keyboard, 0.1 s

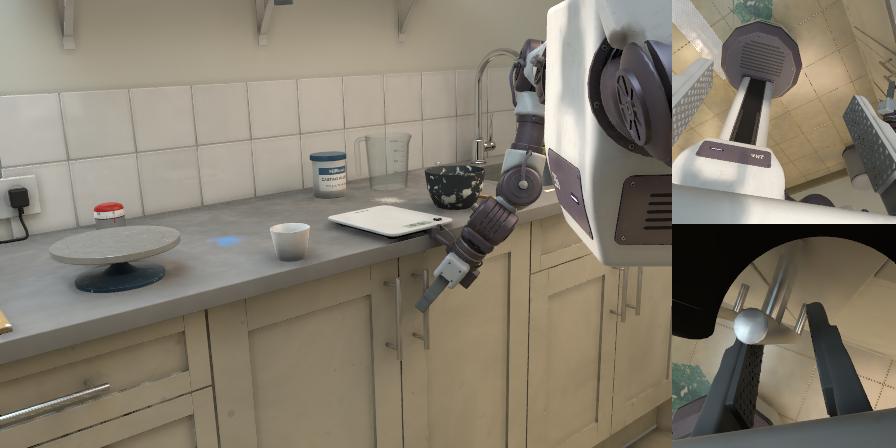R 150 466 1233, -56 79 23, 38 0 93, 34. L -68 -92 772, 0 100 0, 15 0 99, 104. Camera 1230, -1 23 97, 100 5 0

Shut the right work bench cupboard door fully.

R> d1 r2 s1 z3
